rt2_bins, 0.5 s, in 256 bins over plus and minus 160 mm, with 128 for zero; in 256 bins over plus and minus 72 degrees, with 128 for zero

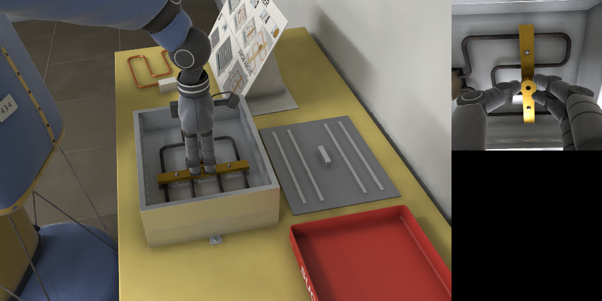R 639 -165 924, 0 0 -100, 19 -98 0, 18, tips 0 -21 175, 15 19 177, -15 20 177. Camera 795 -887 1580, -11 75 -65, 99 10 -5

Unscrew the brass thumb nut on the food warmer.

0 126 128 128 128 129 216 248 128 114 134 128 140 133 128 139 132
